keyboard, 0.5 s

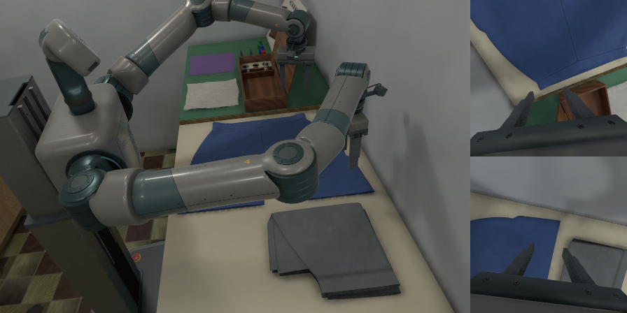R 270 666 759, 7 100 1, 12 0 -99, 73. L 166 644 1151, 0 99 15, -98 -2 19, 76. Base. Camera 810, -6 64 76, 100 10 0

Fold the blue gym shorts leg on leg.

R> d41 f33 w4 e1 l1 x9 L> d22 f44 w11 i1 q11 l1 x9
